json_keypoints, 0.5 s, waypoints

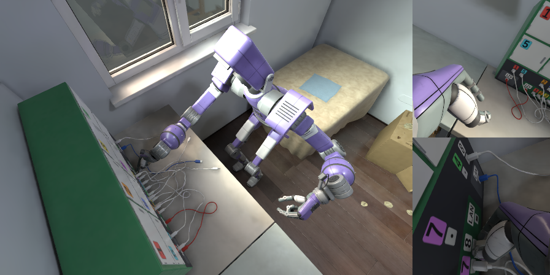R 737 -203 50, 80 15 -58, -14 -90 -42, 7, tips 15 31 125, 15 63 126, 7 43 74, -10 40 66. L 359 402 163, 42 -73 -54, -86 -50 0, 12, tips 15 -27 124, 15 -66 126, 7 -43 74, -10 -40 66. Base. Camera 674 399 1006, -30 -45 -84, -76 64 -7
{"right": {"points": [641.3, -220.7, 119.4, 739.2, -190.4, 55.5, 735.4, -215.0, 43.9], "thumb": [15.4, 30.5, 124.7], "index": [15.3, 62.5, 125.7], "middle": [6.6, 43.3, 74.0], "ring": [-10.1, 40.1, 66.5]}, "left": {"points": [307.8, 489.0, 227.7, 344.6, 393.8, 162.6, 372.5, 410.1, 162.5], "thumb": [15.3, -27.5, 124.2], "index": [15.1, -66.0, 125.7], "middle": [6.6, -43.5, 74.1], "ring": [-10.0, -40.3, 66.3]}, "base": [0.0, 0.0, 0.000]}

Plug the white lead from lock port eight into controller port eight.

{"right": {"points": [618.7, -229.0, 112.7, 712.5, -187.7, 48.8, 712.4, -213.0, 38.2], "thumb": [15.1, 31.0, 124.5], "index": [15.0, 62.4, 126.0], "middle": [6.6, 43.3, 74.4], "ring": [-10.1, 40.3, 66.3]}, "left": {"points": [307.8, 488.9, 227.8, 344.5, 393.7, 162.6, 372.7, 410.2, 162.5], "thumb": [15.0, -27.0, 124.9], "index": [15.0, -66.4, 125.7], "middle": [6.5, -43.5, 74.2], "ring": [-10.0, -39.8, 66.4]}}
